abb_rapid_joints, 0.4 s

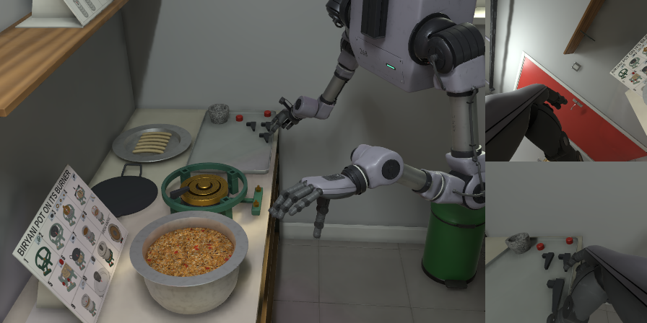R joints -48 36 66 -44 -35 -153, 59 -686 58, 58 -31 -75, -55 -83 -9, 55, tips 15 -1 124, 25 94 126, 5 44 74, -11 40 66, -27 37 59. L joints -10 15 132 0 -45 0, 497 322 400, 65 17 -74, -76 20 -62, 96, tips 15 12 123, 26 -105 124, 5 -106 125, -16 -106 122, -40 -102 103. Torso joints 587. Base. Camera 966 1173 1122, -33 -80 -51, -92 40 -4
T_ROB_R: MoveAbsJ [-48.3,36.5,65.6,-44.1,-34.8,-152.9], vmax, fine, tool0;
T_ROB_R: g_MoveTo 54.9;
T_ROB_R: Set_thumb [15.2,-1.0,124.4];
T_ROB_R: Set_index [24.8,93.8,125.6];
T_ROB_R: Set_middle [5.0,43.9,74.0];
T_ROB_R: Set_ring [-11.3,40.0,65.9];
T_ROB_R: Set_little [-27.0,37.2,59.1];
T_ROB_L: MoveAbsJ [-10.1,14.9,131.9,-0.2,-44.6,0.0], vmax, fine, tool0;
T_ROB_L: g_MoveTo 96.0;
T_ROB_L: Set_thumb [15.0,12.0,123.1];
T_ROB_L: Set_index [25.9,-105.4,124.4];
T_ROB_L: Set_middle [5.0,-106.2,125.3];
T_ROB_L: Set_ring [-16.1,-106.4,121.7];
T_ROB_L: Set_little [-39.7,-102.0,103.2];
Set_torso [587.2];
Set_base [0.0,0.0,0.0];

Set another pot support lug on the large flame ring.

T_ROB_R: MoveAbsJ [-47.8,36.1,64.9,-43.7,-35.3,-154.9], vmax, fine, tool0;
T_ROB_R: Set_thumb [15.4,-0.6,124.4];
T_ROB_R: Set_index [25.1,94.0,125.5];
T_ROB_R: Set_middle [5.0,43.9,74.1];
T_ROB_R: Set_little [-27.3,37.5,58.6];
Set_base [0.0,-0.1,0.0];
